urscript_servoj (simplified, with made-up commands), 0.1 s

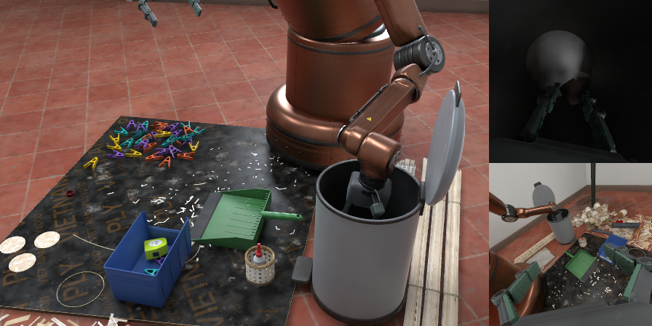R joints 48 52 -19 108 -76 71 -57, 570 -51 601, -7 84 -54, 100 9 1, 138. L joints 9 33 21 85 45 -78 -154, 416 613 175, 8 -13 -99, 71 -69 15, 50. Torso joints 10. Camera 1107 1324 1055, -39 -73 -56, -87 50 -4
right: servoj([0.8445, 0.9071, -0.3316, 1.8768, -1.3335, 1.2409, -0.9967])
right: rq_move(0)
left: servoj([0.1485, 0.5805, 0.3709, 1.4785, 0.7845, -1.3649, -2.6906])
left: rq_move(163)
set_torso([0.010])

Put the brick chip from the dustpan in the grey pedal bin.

right: servoj([0.8432, 0.9057, -0.3324, 1.8744, -1.3329, 1.2411, -0.9993])
left: servoj([0.1890, 0.5616, 0.3367, 1.3569, 0.7601, -1.2742, -2.7350])
left: rq_move(185)
